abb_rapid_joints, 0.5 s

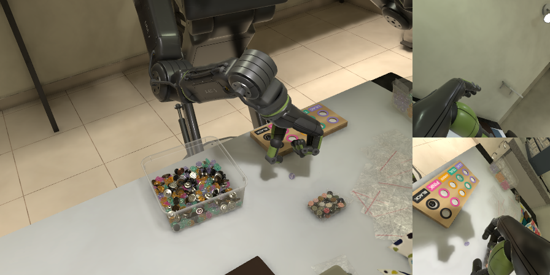R joints 43 1 -22 79 43 -100 -70, 530 -39 56, 21 -12 -97, -13 98 -15, 25, tips 16 17 108, 17 71 108, 6 44 75, -10 41 66, -21 39 59. L joints 38 39 -16 120 46 -44 89, 544 133 390, 38 -92 -11, -91 -35 -22, 96, tips 15 12 123, 21 -106 124, 4 -106 125, -13 -107 122, -28 -104 102. Torso joints 343. Camera 1066 -311 602, -77 15 -62, 26 96 -9
T_ROB_R: MoveAbsJ [43.0,1.3,-21.7,79.2,42.5,-99.7,-69.7], vmax, fine, tool0;
T_ROB_R: g_MoveTo 25.5;
T_ROB_R: Set_thumb [16.1,16.7,108.2];
T_ROB_R: Set_index [16.9,70.7,107.9];
T_ROB_R: Set_middle [5.8,43.7,74.7];
T_ROB_R: Set_ring [-9.7,40.7,65.6];
T_ROB_R: Set_little [-21.1,38.9,59.2];
T_ROB_L: MoveAbsJ [38.2,38.6,-15.7,119.9,46.3,-44.0,88.7], vmax, fine, tool0;
T_ROB_L: g_MoveTo 96.0;
T_ROB_L: Set_thumb [15.0,12.0,123.1];
T_ROB_L: Set_index [21.1,-105.6,124.2];
T_ROB_L: Set_middle [4.0,-106.2,125.3];
T_ROB_L: Set_ring [-12.6,-106.9,121.5];
T_ROB_L: Set_little [-28.1,-104.4,102.2];
Set_torso [342.6];

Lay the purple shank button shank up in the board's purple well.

T_ROB_R: MoveAbsJ [39.9,10.3,-37.5,94.5,32.4,-85.9,-39.2], vmax, fine, tool0;
T_ROB_R: g_MoveTo 12.9;
T_ROB_R: Set_thumb [16.8,25.4,106.3];
T_ROB_R: Set_index [17.1,66.7,107.8];
T_ROB_R: Set_middle [6.8,43.6,74.3];
T_ROB_R: Set_ring [-9.7,39.7,65.6];
T_ROB_R: Set_little [-21.1,38.9,60.2];
